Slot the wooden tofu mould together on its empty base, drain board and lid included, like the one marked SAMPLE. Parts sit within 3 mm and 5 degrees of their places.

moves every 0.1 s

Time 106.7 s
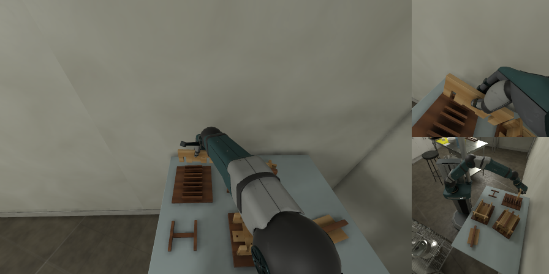C541 R489635377474597501505500600007t515534624i521556626m504556625e527562264 E565541

R501499500 B466500473
B462500467
B457500460
B452501453
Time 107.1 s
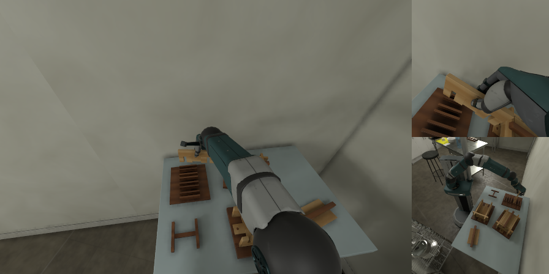C541 R489635377474597502505500600007t515534624i521556626m504556625e527562264 E565541

R500500499500501500500 B448501447
B444501442
R501499500 B440502436
B437503430
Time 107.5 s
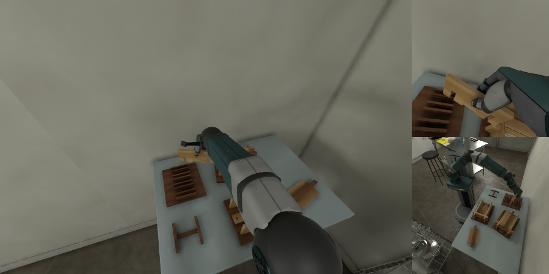C541 R489635377474597502505500600007t515534624i521556626m504556625e527562263 E565541

B435503427
B432503424
R500500500 B430504420
B428505417
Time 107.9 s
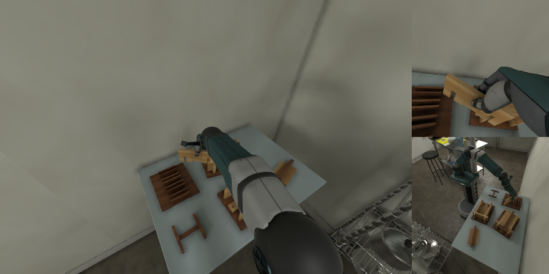C541 R489635377474597502505500600007t515534624i521556626m504556625e528562265 E565541

B428505417
B427505418
B427505418
B427505418
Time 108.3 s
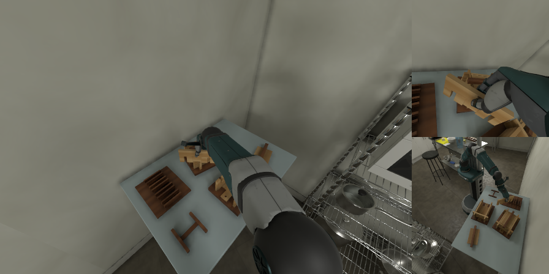C541 R490635377474597502505500600007t515534624i521556626m504556625e528562265 E565541

B428506419
B429505420
B431505424
B433505426
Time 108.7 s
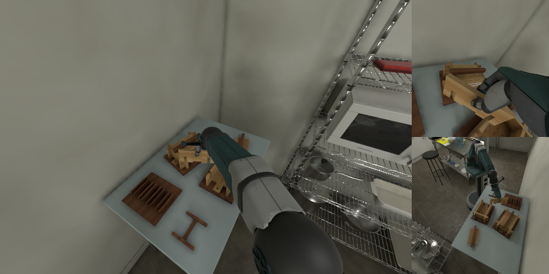C541 R489635377474597502505500600007t515534624i521556626m504556625e527562263 E565541

B436505429
B439504433
R500500500 B442504437
B446504441
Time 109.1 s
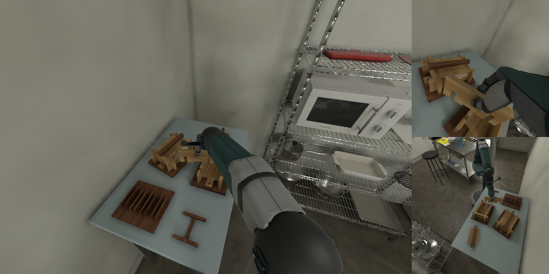C541 R489635377474597502505500600007t515534624i521556626m504556625e529562265 E565541

B450503445
Rt501518494m500494497 B455503451
R499500500 B460503456
B465502462
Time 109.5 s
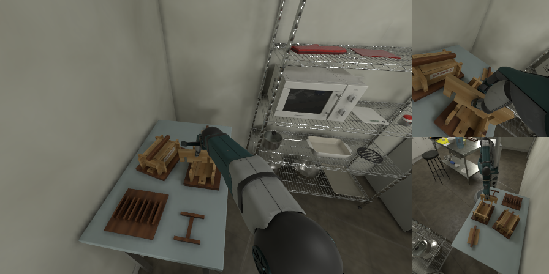C541 R489635377474597502505500600007t515534624i521556626m504556625e529562265 E565541

B470502470
B475502476
B480501482
R499499500500500500500 B487501489
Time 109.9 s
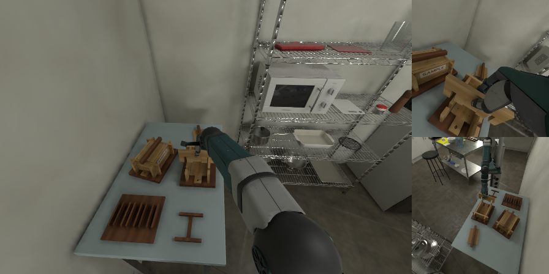C541 R489635377474597502505500600007t515534624i521556626m504556625e528562265 E565541

B493501494
R501500500
hold
hold
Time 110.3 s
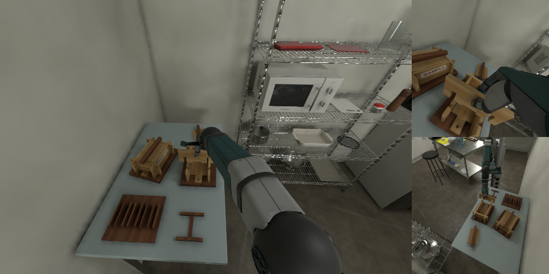C541 R489635377474597502505500600007t515534624i521556626m504556625e528562265 E565541

R501504498 B500500500
R503510497
R503515497
R502516498
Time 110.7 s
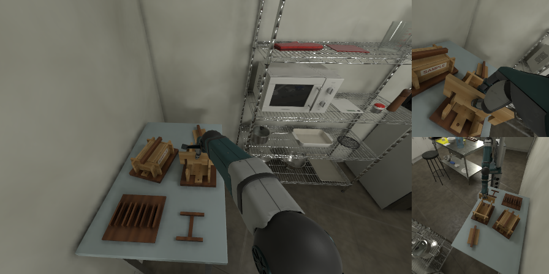C541 R490639376474597502505500600007t515534624i521556626m504556625e528562265 E565541

R501513499500499499500
R501508500
R500504500
hold
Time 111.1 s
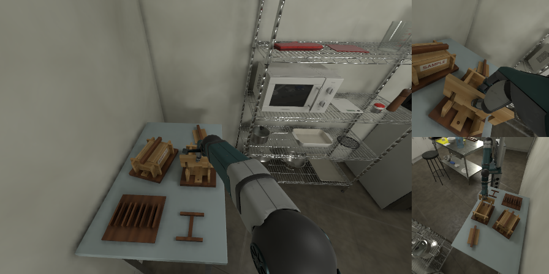C541 R490643376475597501504500600007t515534624i521556626m504556625e528564266 E565541

hold
hold
hold
R501504499501501501500
R501510499
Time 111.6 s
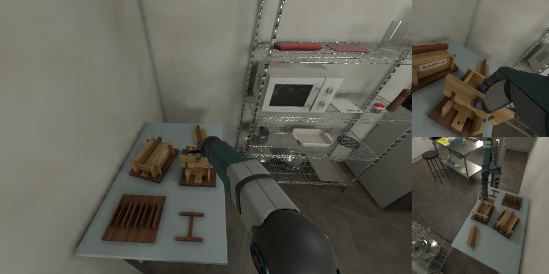C541 R490644376474597502505499600007t515534624i521556626m504556625e528563266 E565541

R500515499
R500517500
R500517500
R500516499
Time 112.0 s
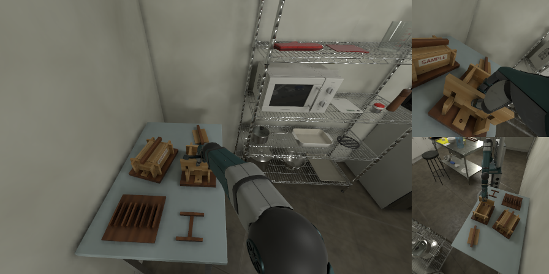C541 R490652376474597502505499600007t515534624i521556626m504556625e528566267 E565541

R500512499
R500508500
R501504500
hold
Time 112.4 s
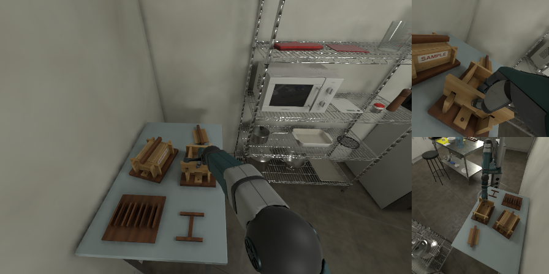C541 R490655376474597502505499600007t515534624i521556626m504556625e527567269 E565541

hold
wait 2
R500501500
R500502501
R500503501
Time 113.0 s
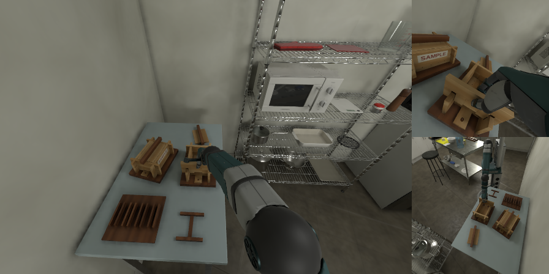C541 R490655376474597502505499600007t515534624i521556626m504556625e527568269 E565541

R501503500
R501501499
R500500498
R500500498
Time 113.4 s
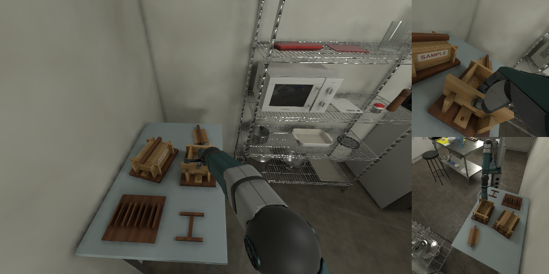C541 R490656375474597502505499600007t515534624i521556626m504556625e527568269 E565541

R500500498
R500500498
R500500498
R500500499
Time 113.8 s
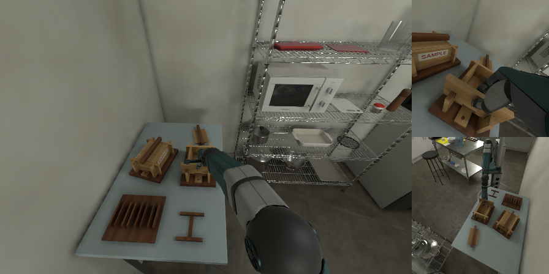C541 R490656375474597503505499600007t515534624i521556626m504556625e527567269 E565541

R500500501
hold
R500499501
R500499501
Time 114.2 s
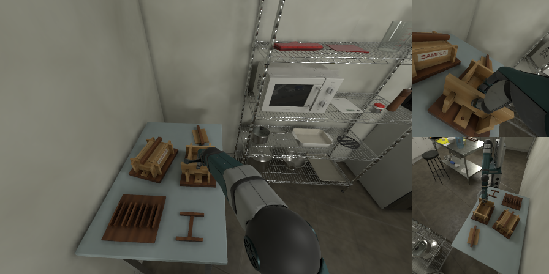C541 R490656375474597502505499600007t515534624i521556626m504556625e527568269 E565541

R500500501
R500501500
R500502499
hold
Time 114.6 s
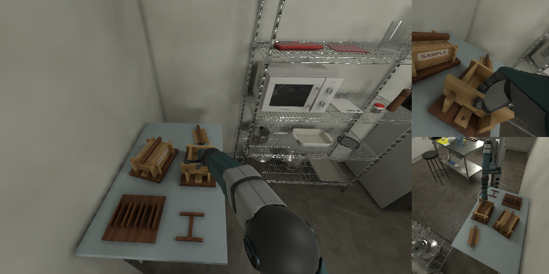C541 R490657375474597502505499600007t515534624i521556626m504556625e527568269 E565541

hold
hold
R501500500
R501501500
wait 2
R500500500
hold
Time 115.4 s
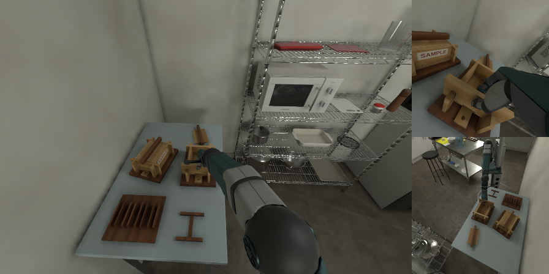C541 R490658376474597502505499600007t515534624i521556626m504556625e527568269 E565541

hold
hold
R500502499
R500506499
R500510500
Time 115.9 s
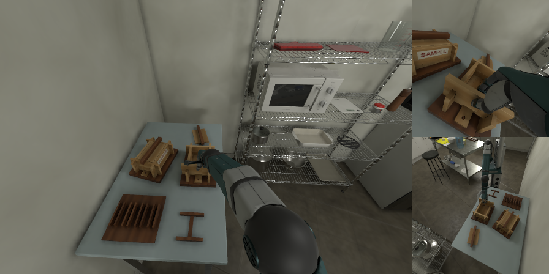C541 R490658375474597502505499600007t515534624i521556626m504556625e527569270 E565541

R500511500
R500512500
R500512500
R500510500
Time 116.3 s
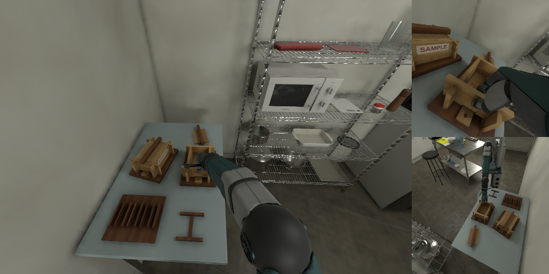C541 R490664376474597502505499600007t515534624i521556626m504556625e527571271 E565541

R500507499
hold
R500501500
hold
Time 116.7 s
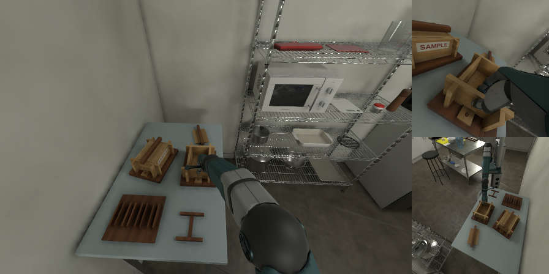C541 R490666376474597503505499600007t515534624i521556626m504556625e526572272 E565541

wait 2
R500500500t501509498i500494498m500497499
Rt500499500i500499500m500499500
R500499500t500498500i500502500m500502500
R500498500t500496500i500504500m500504500
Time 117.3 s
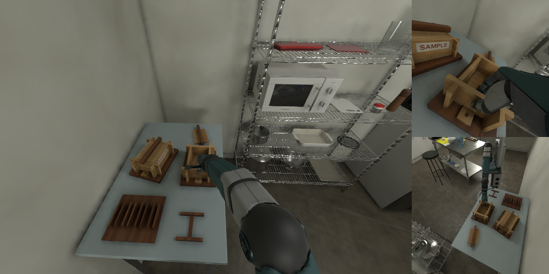C541 R490666376474597502505499600011t515532625i521557626m503558626e526572272 E565541

R500494500t500491499i500513499m500511499
R500488499t500491499i500513499m500511499
R500480499t500496500i500508500m500508500
R500474500
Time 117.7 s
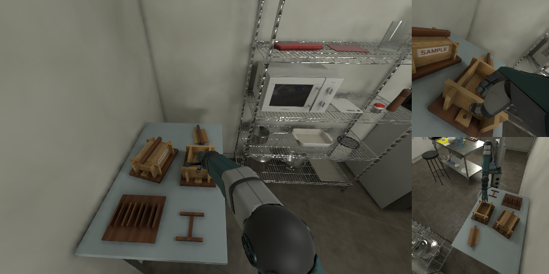C541 R490659375474597503505499600030t515524624i521569625m503569625e527570270 E565541

R500472500
R501473500m501500500
R500477500
R500481500
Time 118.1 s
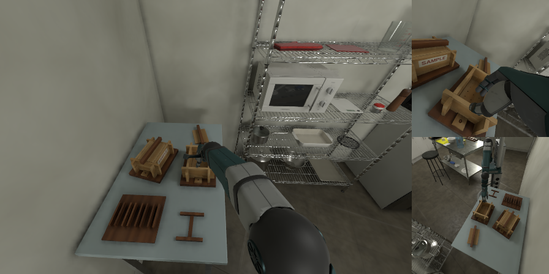C541 R490649376474597503505499600029t515525625i521569626m504569625e528565267 E565541

R500487499
R500491499
hold
hold
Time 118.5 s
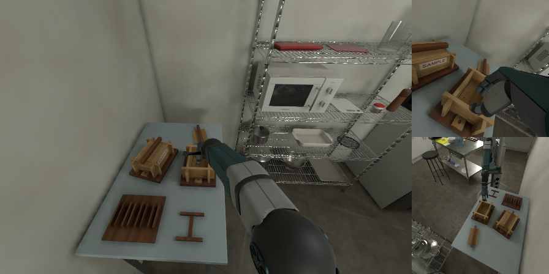C541 R490646375474597502505499600029t515525625i521569626m504569625e528564266 E565541

hold
B501500501
B505500503
B510500506
B515500509
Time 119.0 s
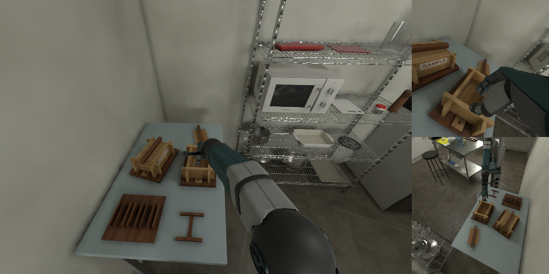C541 R490646375474597502505499600029t515525625i521569626m504569625e528564266 E565541

B520500513
B525500516
B530501519
B535501522
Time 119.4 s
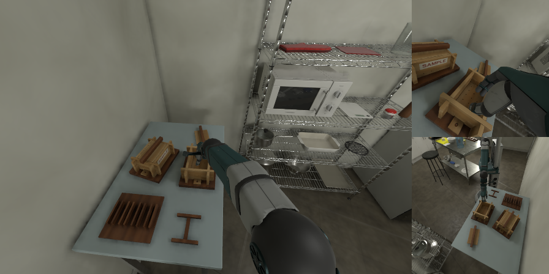C541 R490646375474597502505499600029t515525625i521569626m504569625e528564266 E565541

B539501524
R500500500 B543501527
B547501531
B551502533
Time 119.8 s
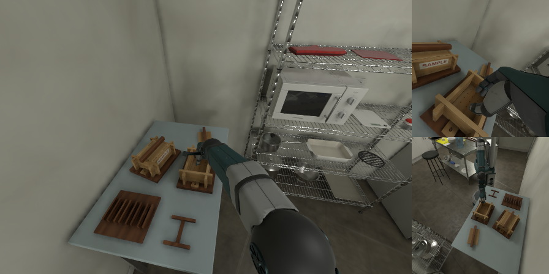C541 R490646375474597502505499600029t515525625i521569626m504569625e530564267 E565541

B556502536
B559502537
B561502539
R499499500 B564502541
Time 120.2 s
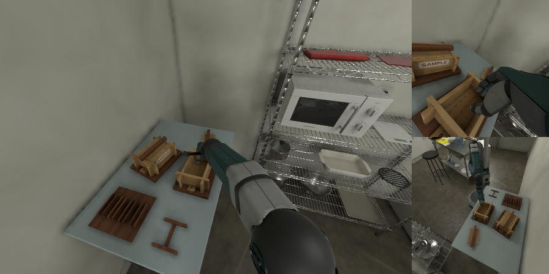C541 R490646375474597502505499600029t515525625i521569626m504569625e528564266 E565541

B567503543
B569503546
B571503546
B572503546
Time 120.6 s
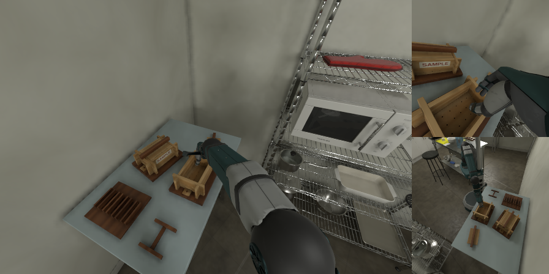C541 R490645375474597502505499600029t515525625i521569626m504569625e528564266 E565541

B574503547
B575503548
B574504548
B574504548
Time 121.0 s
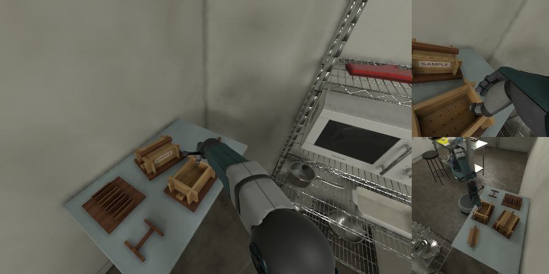C541 R490645375474597502505499600029t515525625i521569626m504569625e528564266 E565541

B574504546
B573503545
B573503546
B571503546
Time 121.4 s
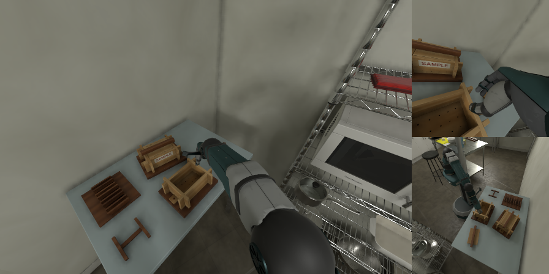C541 R490645375474597502505499600029t515525625i521569626m504569625e528564266 E565541

B569503545
B567503543
B565503542
B561503539
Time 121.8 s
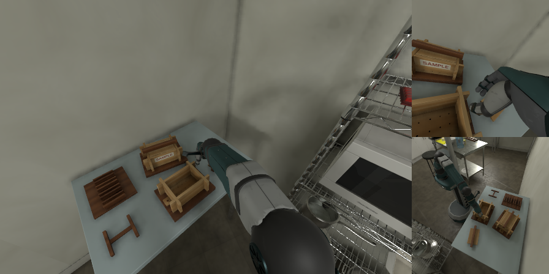C541 R490645375474597502505499600029t515525625i521569626m504569625e530564267 E565541

B558503537
B555502534
B552502531
B548502530
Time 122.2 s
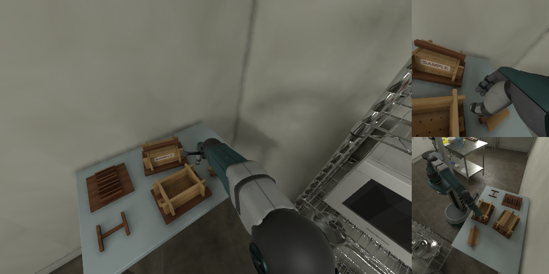C541 R490645375474597502505499600029t515525625i521569626m504569625e528564266 E565541

B544502528
B540502524
R501500500 B535501520
B530501516
